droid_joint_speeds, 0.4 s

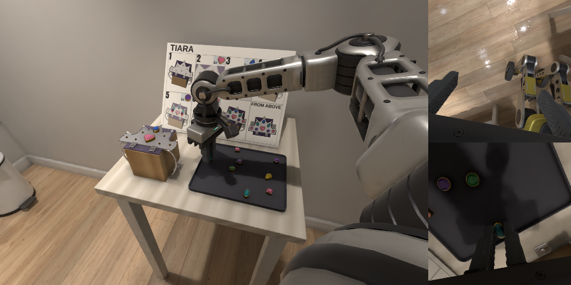R joints 98 59 -111 100 -88 76 24, 444 -306 796, 0 0 -100, -27 96 0, 14. L joints 20 116 15 115 -50 109 -149, 259 362 1090, 0 0 -100, 0 -100 0, 110. Torso joints 306. Base. Head -39 39. Camera 107 -54 1190, 60 -49 -63, -63 -78 0

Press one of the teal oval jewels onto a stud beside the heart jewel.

[0.31, -0.14, 0.24, -0.10, 0.27, 0.46, -1.39, 0.95, -0.01, 0.01, 0.01, -0.01, 0.00, 0.00, 0.00, 0.00, -0.001, 0.000, 0.000, 0.000, 0.00, 0.00]
